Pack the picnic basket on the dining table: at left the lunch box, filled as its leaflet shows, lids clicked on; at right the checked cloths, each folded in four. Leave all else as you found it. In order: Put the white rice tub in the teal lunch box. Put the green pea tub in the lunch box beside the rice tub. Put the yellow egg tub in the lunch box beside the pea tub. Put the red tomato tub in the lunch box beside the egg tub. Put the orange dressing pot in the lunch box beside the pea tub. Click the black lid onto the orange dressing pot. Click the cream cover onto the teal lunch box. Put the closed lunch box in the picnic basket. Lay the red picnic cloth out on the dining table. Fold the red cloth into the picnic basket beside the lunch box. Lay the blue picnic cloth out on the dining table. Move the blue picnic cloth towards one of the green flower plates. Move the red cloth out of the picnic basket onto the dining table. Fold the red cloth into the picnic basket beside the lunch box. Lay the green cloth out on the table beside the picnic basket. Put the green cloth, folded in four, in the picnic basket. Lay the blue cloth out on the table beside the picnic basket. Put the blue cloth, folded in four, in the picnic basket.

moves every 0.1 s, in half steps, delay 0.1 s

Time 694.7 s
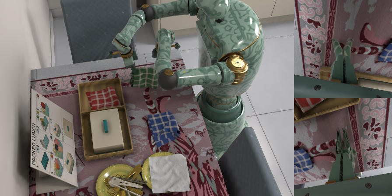C552 R481865583524597504484500599003e497821646 L512865588483598497516500401002e522806517

hold
hold
hold
hold
hold
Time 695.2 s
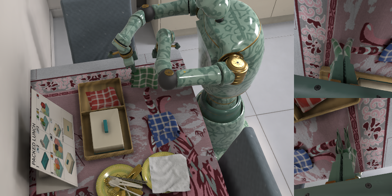C552 R481866583524597504484500599003e497821646 L512865588483598497516500401002e522806517

hold
hold
hold
hold
hold
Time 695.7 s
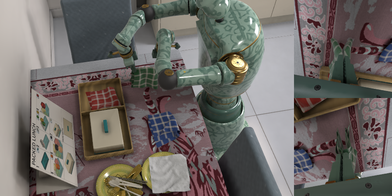C552 R481866583524597504484500599003e497821646 L512865588483598497516500401002e522806517

hold
hold
hold
hold
hold
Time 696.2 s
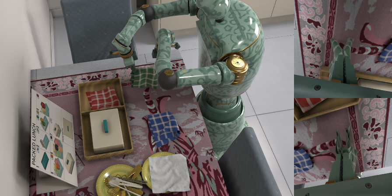C552 R481866583524597504484500599003e497821646 L512865588483598497516500401002e522806517

hold
hold
hold
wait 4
R498498502500502500500 L498498498500504502500
R494494501498508502500 L493494494500508502500
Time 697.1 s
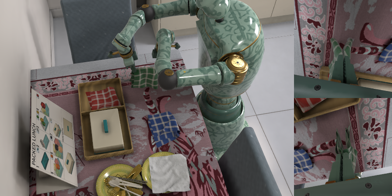C552 R481866583524597504485500599003e497821646 L512865588482598497515500401002e522806516

R491492502497514503500 L490492490497514503500
R489490504497516505500 L487490485497518505500
R484488507497520505500 L481488482496522507500
R482486506496524507500 L478486479496524507500
R480484506496528507500 L476486477496526507500
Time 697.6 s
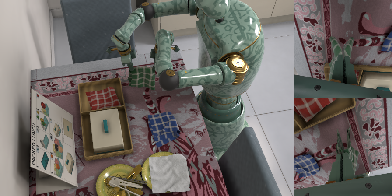C552 R477863584519598498501502600003e497820650 L507863584477597498498498400002e524802512

R478484506496528507500 L476486477496528507500
R480484506494526507500 L478484479496528507500
R480486508494526507500 L478484479494526507500
R480486508494528507500 L476486479494526507500
R480486506494528507500 L474488478494528507500
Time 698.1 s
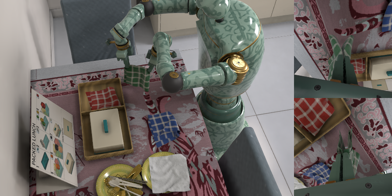C552 R471859586511599489526507596003e497818656 L500859578471596501473493404002e527799505

R479488504494526507500 L472488478494526509500
R477490503494526509500 L470490477494526509500
R477492501492526509500 L468492479492526509500
R480494500490524508500 L464494478490524510500
R478496499490524510500 L459496479489524512500
